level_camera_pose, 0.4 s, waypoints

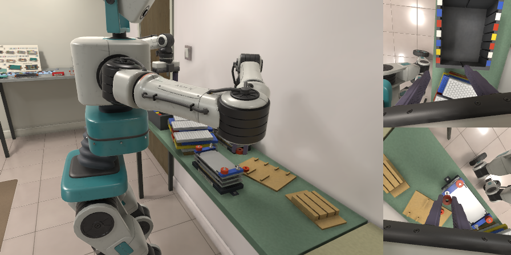R 161 356 717, 0 100 0, -92 0 38, 23. L -117 323 1230, 0 100 0, 77 0 64, 91. Base. Camera 500, 1 37 93, 100 -2 0
R540589429500600500408500538023 L471581557500600500577500564091 B500500500

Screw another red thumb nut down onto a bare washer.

R540597430500600500408500539019
